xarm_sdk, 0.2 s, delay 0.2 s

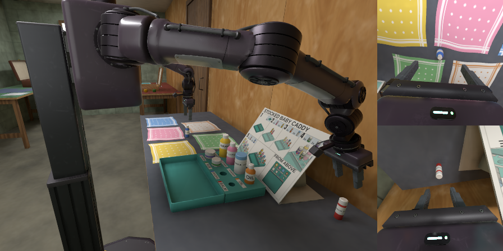R 672 -461 158, 38 -10 -92, 26 96 0, 50. L 533 399 151, 0 0 -100, 19 98 0, 110. Base. Camera 2 -699 493, 42 85 -32, 90 -44 1
right.set_servo_cartesian([671.8, -461.4, 158.0, 179.9, 22.9, 164.7])
right.set_gripper_position(386)
left.set_servo_cartesian([532.7, 399.0, 150.8, -179.8, 0.0, 169.3])
left.set_gripper_position(850)
base.move(0.0, 0.0, 0.0)

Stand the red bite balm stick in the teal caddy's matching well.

right.set_servo_cartesian([670.8, -461.4, 119.3, 180.0, 22.9, 164.7])
left.set_servo_cartesian([531.8, 399.3, 112.3, -179.8, 0.0, 169.3])
